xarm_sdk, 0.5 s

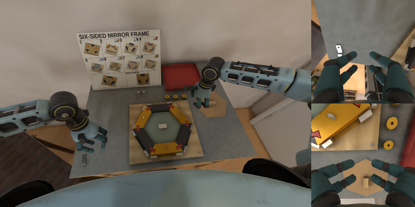R 446 -250 56, 0 0 -100, 100 0 0, 30, tips 18 -23 109, 19 23 109, -19 23 109, -19 -23 109. L 260 223 80, -27 -6 -96, 23 -97 0, 27, tips 19 22 131, 19 -21 131, -19 -21 131, -19 22 131. Base. Head -5 58. Camera 122 -6 587, 53 -5 -85, -9 -100 0
right.set_servo_cartesian([445.7, -249.7, 56.0, -179.9, -0.2, 90.0])
right.set_gripper_position(231)
right.move_thumb(18.5, -23.4, 108.8)
right.move_index(18.6, 23.1, 108.6)
right.move_middle(-18.6, 23.4, 109.2)
right.move_ring(-18.6, -22.7, 109.1)
left.set_servo_cartesian([260.3, 222.8, 80.1, 179.9, 15.9, 13.2])
left.set_gripper_position(204)
left.move_thumb(18.6, 21.7, 131.1)
left.move_index(18.6, -21.3, 131.2)
left.move_middle(-18.6, -21.4, 131.1)
left.move_ring(-18.6, 21.7, 131.1)
base.move(0.0, 0.0, 0.0)
head.move(-5.1, 58.0)

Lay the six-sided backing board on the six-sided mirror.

right.set_servo_cartesian([457.0, -270.8, 55.9, -180.0, 0.1, 89.9])
right.set_gripper_position(234)
right.move_thumb(18.5, -23.7, 108.7)
right.move_index(18.6, 23.3, 108.7)
right.move_middle(-18.6, 23.3, 109.4)
right.move_ring(-18.6, -23.5, 109.2)
left.set_servo_cartesian([260.3, 222.8, 80.1, 179.9, 15.8, 13.2])
left.move_thumb(18.6, 21.8, 131.1)
left.move_index(18.6, -21.4, 131.2)
left.move_middle(-18.6, -21.2, 131.0)
left.move_ring(-18.6, 21.8, 131.0)
base.move(0.1, 0.0, 0.0)
